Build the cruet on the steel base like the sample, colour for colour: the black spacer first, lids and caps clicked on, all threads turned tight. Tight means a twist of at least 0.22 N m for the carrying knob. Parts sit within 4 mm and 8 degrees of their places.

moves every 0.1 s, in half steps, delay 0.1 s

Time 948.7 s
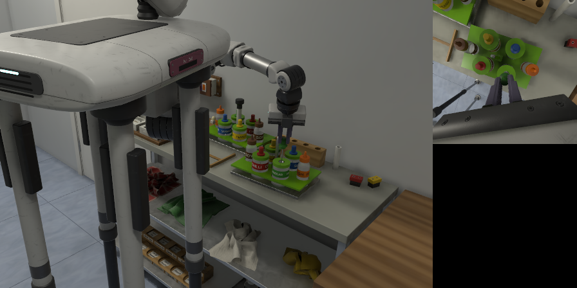C525 R563638553502597526600500491014e503577606

R500562500
R500558500
R500544500500500500512
R499524498
hold
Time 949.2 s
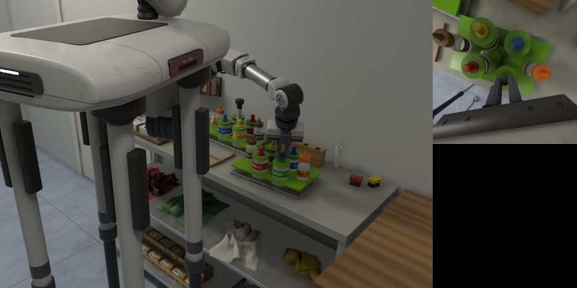C525 R563651553502597526600500491014e506583607

hold
hold
hold
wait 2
R501480502
R506462505500502500500
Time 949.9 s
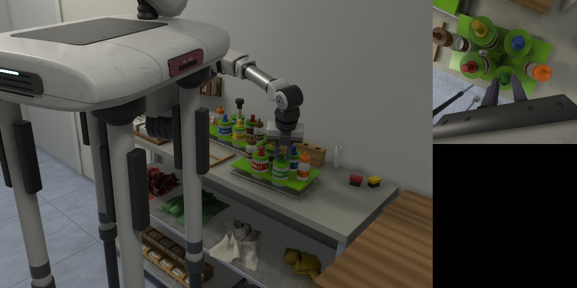C525 R563652553502597526600500491026e506583607

R530458520500508500500
R555468536500516500500
R579482550500522500500
R590492555500524500510
R595502558500526500500
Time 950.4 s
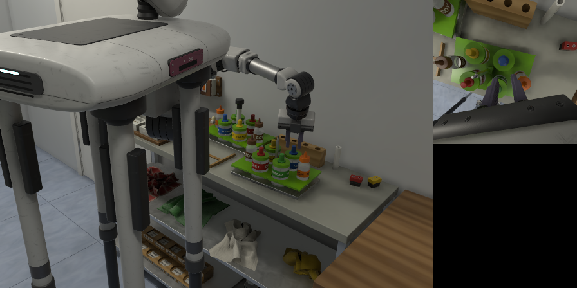C525 R574644561505597525598500480026e506582607

R595508558500526500500
R596516560500526500500
R595520558500526497500
R595522558500526497500
R592522558502526499500
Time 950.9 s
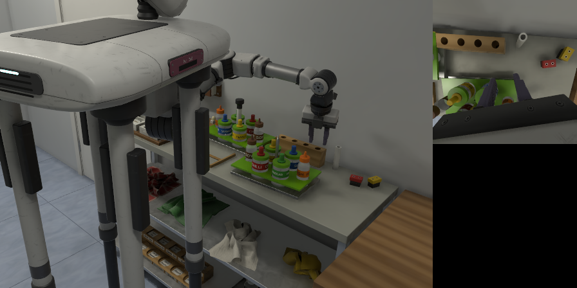C525 R598646575510597523591500459036e513588606

R586520553502524499500
R574518544502520499500
R557512535502514499500
R541508524502512499500
R524506512
